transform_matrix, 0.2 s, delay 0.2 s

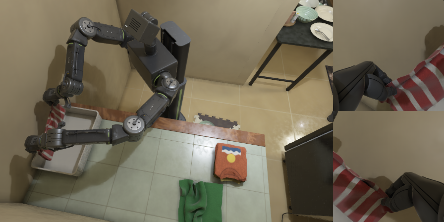R 616 -24 1100, 29 -18 -94, 80 -50 34, 0, tips 14 32 104, 18 43 106, 2 43 104, -10 38 102, -23 40 92. L 733 147 1100, 28 -20 -94, -77 54 -35, 0, tips 15 -30 105, 18 -42 105, 4 -40 105, -11 -38 102, -23 -40 92. Base. Camera 406 658 1909, -27 -38 -89, -83 55 2
right matrix: 0.528 0.799 0.289 0.616 0.849 -0.496 -0.182 -0.024 -0.003 0.342 -0.940 1.100; gripper: 0.000; thumb: 0.014 0.032 0.104; index: 0.018 0.043 0.106; middle: 0.002 0.043 0.104; ring: -0.010 0.038 0.102; little: -0.023 0.040 0.092
left matrix: -0.572 -0.770 0.284 0.733 -0.821 0.536 -0.200 0.147 0.002 -0.347 -0.938 1.100; gripper: 0.000; thumb: 0.015 -0.030 0.105; index: 0.018 -0.042 0.105; middle: 0.004 -0.040 0.105; ring: -0.011 -0.038 0.102; little: -0.023 -0.040 0.092
base: 0.000 0.000 0.000

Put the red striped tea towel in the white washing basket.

right matrix: 0.541 0.789 0.292 0.625 0.841 -0.506 -0.191 -0.027 -0.002 0.349 -0.937 1.078; thumb: 0.018 0.068 0.083; index: 0.016 0.021 0.094; middle: 0.004 0.035 0.100; ring: -0.010 0.039 0.102
left matrix: -0.584 -0.759 0.286 0.745 -0.811 0.546 -0.207 0.143 0.001 -0.353 -0.936 1.079; thumb: 0.018 -0.068 0.083; index: 0.015 -0.020 0.093; middle: 0.004 -0.031 0.100
